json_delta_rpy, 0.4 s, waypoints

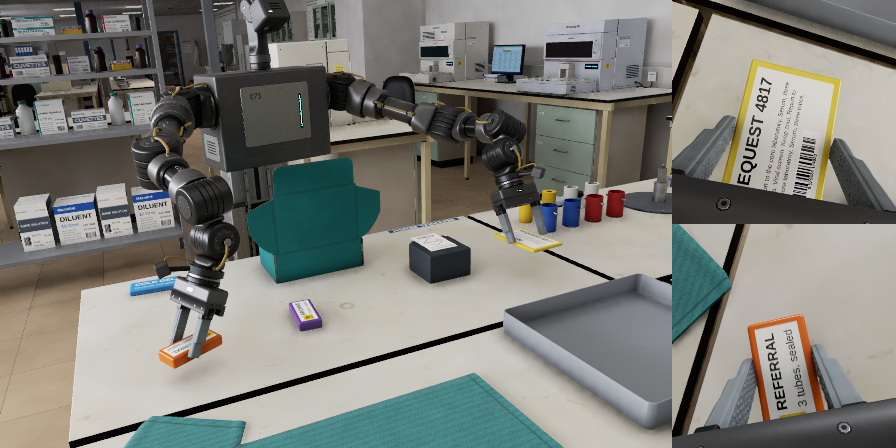R 666 -496 64, 13 -45 -88, -96 -28 0, 51. L 757 341 110, 47 -5 -88, -12 -99 -1, 89. Base. Camera 1612 -724 587, -81 49 -31, 54 84 -6

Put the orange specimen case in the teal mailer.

{"right": {"position": {"x": -0.1, "y": 0.3, "z": 0.1}, "rotation": {"roll": 0.3, "pitch": 0.2, "yaw": -0.5}, "grip": 0.44}, "left": {"position": {"x": -0.1, "y": 0.8, "z": 11.1}, "rotation": {"roll": -0.7, "pitch": -0.1, "yaw": -0.4}, "grip": 0.78}, "base": {"forward": 0.1, "left": 0.0, "turn_left": 0.0}}
